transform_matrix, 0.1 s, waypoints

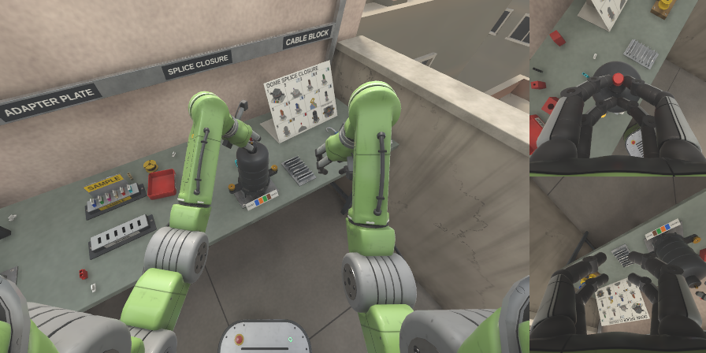R 520 -195 1137, 29 -1 -96, -1 100 -1, 30, tips 18 -23 146, 18 23 146, -18 23 146, -18 -23 146. L 650 54 1101, 48 -29 -83, -50 -86 1, 11, tips 18 13 147, 18 -13 147, -18 -6 146, -18 5 146. Base. Head 0 52. Camera 109 0 1615, 61 0 -79, 0 -100 0
right matrix: -0.957 -0.007 0.289 0.520 -0.009 1.000 -0.007 -0.195 -0.289 -0.009 -0.957 1.137; gripper: 0.030; thumb: 0.018 -0.023 0.146; index: 0.018 0.023 0.146; middle: -0.018 0.023 0.146; ring: -0.018 -0.023 0.146
left matrix: 0.716 -0.505 0.482 0.650 -0.414 -0.863 -0.290 0.054 0.562 0.008 -0.827 1.101; gripper: 0.011; thumb: 0.018 0.013 0.147; index: 0.018 -0.013 0.147; middle: -0.018 -0.006 0.146; ring: -0.018 0.005 0.146
base: 0.000 0.000 0.000
head: -0.001 0.909

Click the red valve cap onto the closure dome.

right matrix: -0.955 -0.011 0.298 0.520 -0.014 1.000 -0.007 -0.194 -0.298 -0.010 -0.955 1.137
left matrix: 0.722 -0.505 0.474 0.649 -0.399 -0.863 -0.311 0.054 0.565 0.035 -0.824 1.096; gripper: 0.000; thumb: 0.018 0.006 0.145; index: 0.018 -0.002 0.143; middle: -0.018 0.001 0.143; ring: -0.018 -0.002 0.143
head: 0.013 0.908
